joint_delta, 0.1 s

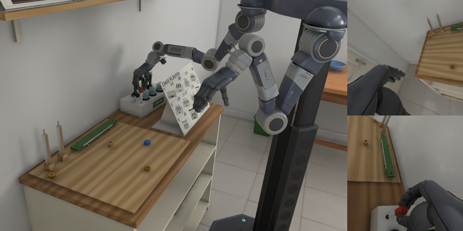R joints 67 44 -27 47 50 -68 -61, 472 -583 169, 0 0 -100, 99 12 0, 14, tips 15 32 125, 24 61 126, 7 61 125, -10 42 58, -22 41 52. L joints -13 26 1 126 -8 -115 5, 429 145 385, 0 0 -100, -100 0 0, 96, tips 15 12 123, 21 -106 124, 4 -106 125, -13 -107 122, -28 -104 102. Torso joints 835. Base. Camera 924 1025 835, -34 -83 -45, -93 35 5

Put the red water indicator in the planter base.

R496508502474514498467486t501508497i499496498m500496499r500499500l501499501 L500500500501500499500500 B500500500
